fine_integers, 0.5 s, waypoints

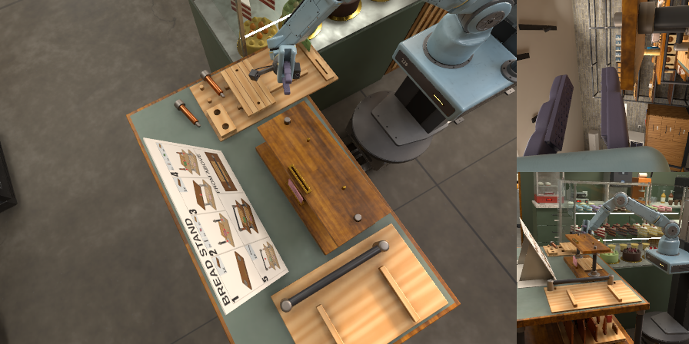R 682 -56 173, 44 87 25, 17 19 -97, 27. Base. Camera 949 330 853, -11 -30 -95, -87 49 -5
68209,-5570,17297,-13073,2632,-4542,2693,0,0,0

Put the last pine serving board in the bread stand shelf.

70861,-9242,15863,-11988,6793,-8539,2694,19,0,-1
